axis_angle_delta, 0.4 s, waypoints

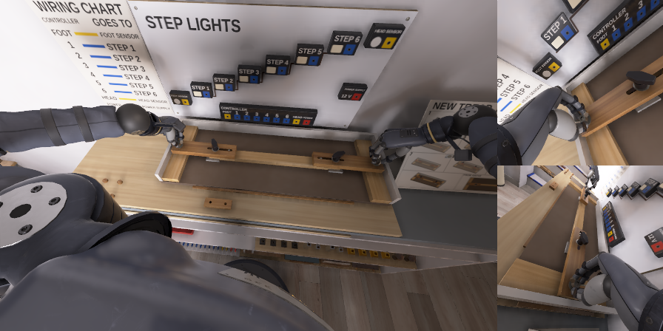R 635 -205 967, 0 0 -100, -9 100 0, 10, tips 15 32 125, 24 59 127, 6 57 126, -10 40 66, -21 39 59. L 398 455 968, -1 1 -100, -94 -34 1, 8, tips 15 -34 124, 23 -57 125, 6 -58 125, -10 -43 56, -22 -42 51. Base. Head 26 56. Camera 114 32 1470, 50 25 -83, 44 -90 0

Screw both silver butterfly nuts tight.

right position: 0.0 -0.1 0.0; rotation: 0.00 0.00 -1.00 5.5; gripper: 0.0; thumb: 0.1 1.3 -0.4; index: -0.2 -1.0 -0.3; middle: 0.0 -0.5 -0.3; ring: 0.0 0.0 -0.3; little: 0.1 0.0 -0.3
left position: 0.0 0.0 0.1; rotation: -0.04 0.09 -1.00 5.5; gripper: 0.0; thumb: 0.1 -1.3 -0.4; index: -0.1 0.6 -0.2; middle: 0.0 0.6 -0.3; ring: 0.0 0.0 0.0; little: 0.1 0.1 0.1
base: 0.0 0.0 0.0
head: -0.2 0.0
